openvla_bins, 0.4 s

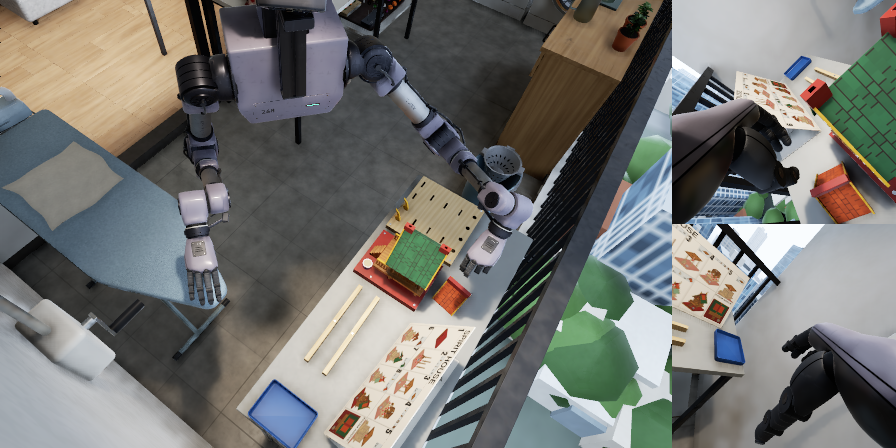R -338 164 1191, -5 82 57, 35 55 -76, 96, tips 15 -12 123, 26 105 124, 5 106 125, -16 106 122, -40 102 103. L 399 122 1302, -2 57 82, 66 -61 45, 30, tips 15 -24 124, 22 -69 125, 5 -70 125, -11 -40 66, -27 -38 59. Base. Camera 1381, 6 -52 -85

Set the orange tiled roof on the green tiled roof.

128 128 128 128 128 128 255 128 128 128 128 128 128 128 128 128 128 128 128 128 128 128 135 162 188 104 159 120 81 128 128 128 128 128 128 128 128 128 128 128 128 128 128 128 128 128 128
